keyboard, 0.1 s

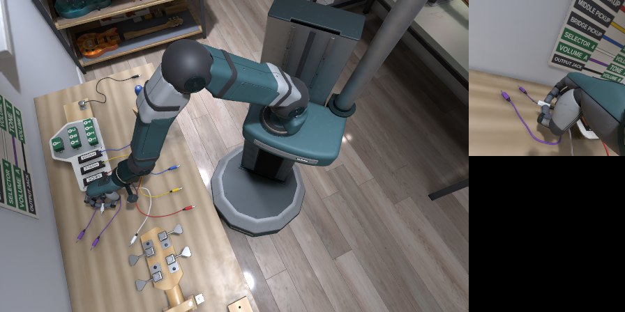R -394 860 218, -21 90 -39, -97 -22 2, 0, tips 17 35 106, 19 55 108, 6 45 63. Base. Camera 1712, 3 90 43, 100 -3 0

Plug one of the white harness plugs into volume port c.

> a8 r4 w12 i3 q1 j2 thumb 0 2 -1 index 0 -2 -2
